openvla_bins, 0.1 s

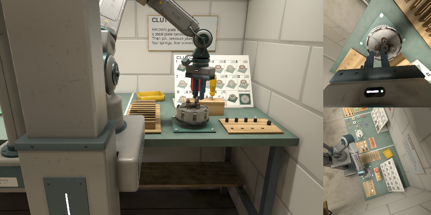R 152 -48 926, 0 95 31, -73 -22 65, 19. Base. Camera 1155, 1 -95 -31

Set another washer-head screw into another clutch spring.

128 131 129 128 128 128 0 128 128 128
